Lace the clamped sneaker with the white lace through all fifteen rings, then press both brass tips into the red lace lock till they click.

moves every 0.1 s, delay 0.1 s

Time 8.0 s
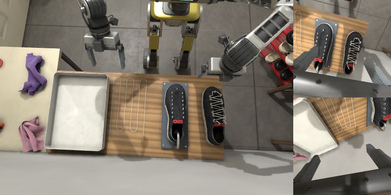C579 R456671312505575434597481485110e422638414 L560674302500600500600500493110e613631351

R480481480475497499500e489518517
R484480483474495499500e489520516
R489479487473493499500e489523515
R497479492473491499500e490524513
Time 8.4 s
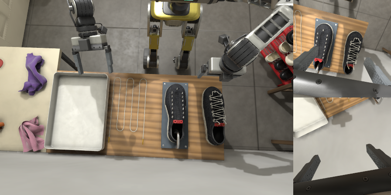C579 R447662304510544411597477500110e417647421 L560674302500600500600500493110e613631351

R504479497473489500500e491524510
R510479501473487500500e490527507
R512478504472485501500e489531502
R507476503469486503500e488538494
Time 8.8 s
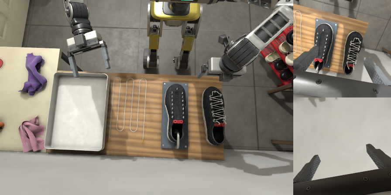C579 R449653303527505404595483526110e413659424 L560674302500600500600500493110e613631351

R498477497468489504500e488544484
R494484490470491506500e490545473
R498494485473492510500e495542465
R509503483475492513500e499537460 Le500500500
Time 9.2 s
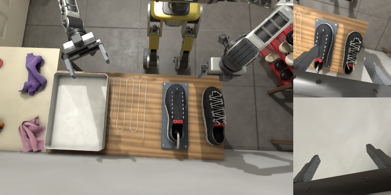C579 R449645301544466417589509544110e409677414 L560674302500600500600500493110e613631351

R523512482477491516500e503532457
R539517482479488519500e508524452
R551526483482486521500e513518449
R560531486483485524500e516510451
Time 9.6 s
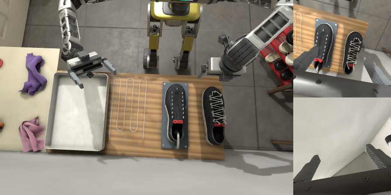C579 R461651292567457440574547549110e412689392 L560674302500600500600500493110e612631351

R565537490484483527500e520502450
R566541493485482529500e523496452
R563546497486481531500e526491454
R557549500488481533500e528485457
